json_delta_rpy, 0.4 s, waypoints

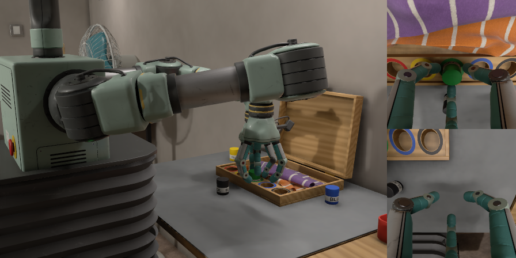R 476 -162 104, 0 0 -100, -50 -86 0, 50, tips 0 -33 147, 29 17 146, -29 16 147. L 584 -1 48, 0 0 -100, 50 -87 0, 45, tips 0 31 146, 26 -15 146, -27 -15 146. Base. Camera -166 -958 451, 48 85 -22, 87 -50 -1

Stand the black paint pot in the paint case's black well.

{"right": {"position": {"x": 0.0, "y": 8.4, "z": -0.8}, "rotation": {"roll": -0.1, "pitch": 0.0, "yaw": 0.0}, "thumb": {"thumb_x": 0.0, "thumb_y": -0.1, "thumb_z": 0.0}, "index": {"index_x": 0.1, "index_y": 0.0, "index_z": -0.1}, "middle": {"middle_x": -0.6, "middle_y": 0.1, "middle_z": -0.1}}, "left": {"position": {"x": 2.4, "y": 4.9, "z": 35.3}, "grip": 0.35, "thumb": {"thumb_x": 0.0, "thumb_y": 2.0, "thumb_z": 0.0}, "index": {"index_x": 2.0, "index_y": -2.0, "index_z": 0.0}, "middle": {"middle_x": -2.1, "middle_y": -1.1, "middle_z": 0.0}}, "base": {"forward": -0.1, "left": 0.2, "turn_left": 0.0}}
